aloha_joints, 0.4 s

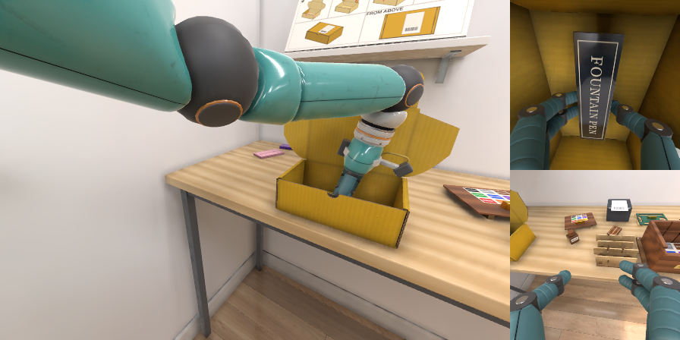R joints 8 35 14 140 36 -79 104, 445 -319 950, 81 13 -58, 15 -99 -1, 69, tips 0 -44 145, 12 43 147, -12 42 146. L joints 79 13 -41 40 38 -96 34, 614 120 821, 4 24 -97, -100 -1 -5, 39, tips 0 28 145, 12 -29 146, -12 -29 146. Torso joints 468. Base. Head 34 22. Camera 184 52 1056, 77 52 -38, 56 -83 0
[1.386, 0.235, -0.721, 0.696, 0.671, -1.675, 0.588, 0.31, 0.000, 0.028, 0.145, 0.012, -0.029, 0.146, -0.012, -0.029, 0.146, 0.135, 0.612, 0.251, 2.438, 0.620, -1.375, 1.811, 0.55, 0.000, -0.044, 0.145, 0.012, 0.043, 0.147, -0.012, 0.042, 0.146, 0.468, 0.000, 0.000, 0.000, 0.592, 0.387]

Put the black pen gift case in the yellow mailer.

[1.383, 0.237, -0.722, 0.700, 0.670, -1.675, 0.591, 0.41, 0.000, 0.035, 0.145, 0.012, -0.036, 0.146, -0.012, -0.035, 0.147, 0.138, 0.613, 0.252, 2.439, 0.621, -1.376, 1.813, 0.55, 0.000, -0.044, 0.145, 0.012, 0.043, 0.147, -0.012, 0.043, 0.146, 0.468, 0.000, 0.000, 0.000, 0.591, 0.388]
